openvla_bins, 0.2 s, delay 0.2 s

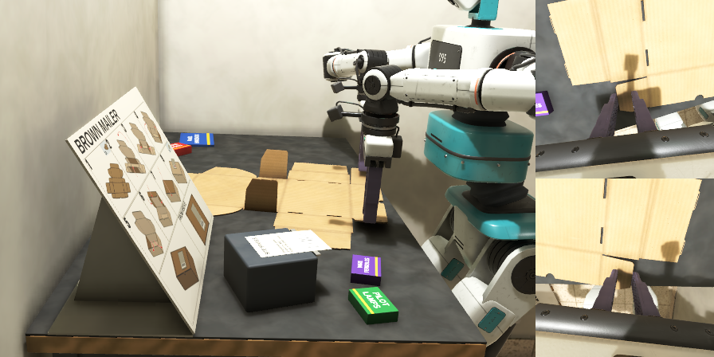R 245 -35 1442, -5 97 24, 12 -23 97, 28. L 202 67 1112, -3 93 36, 13 -36 92, 28. Camera 1282, 4 -95 -30

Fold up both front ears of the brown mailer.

127 132 120 125 128 129 55 129 126 137 131 128 128 55
